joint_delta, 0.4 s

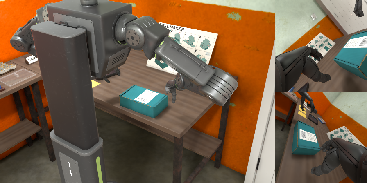R joints 1 68 -45 125 44 -24 0, 341 -175 138, 11 15 -98, 60 78 18, 60, tips 12 3 104, 17 75 105, 3 75 105, -11 76 102, -23 77 91. L joints -13 64 -50 127 124 35 -82, 337 177 140, 45 -20 -87, -80 34 -49, 52, tips 12 -7 105, 20 -72 106, 6 -71 106, -8 -34 55, -18 -33 50. Torso joints 841. Base. Camera -700 -767 879, 68 52 -51, 59 -81 -3

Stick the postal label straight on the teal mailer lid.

R450523537511458532548501t500500500i500500500m500500500r500500500l500500500 L496547514498492466541508t500504500i500497500m500495500r500501499l500500500 B500500500
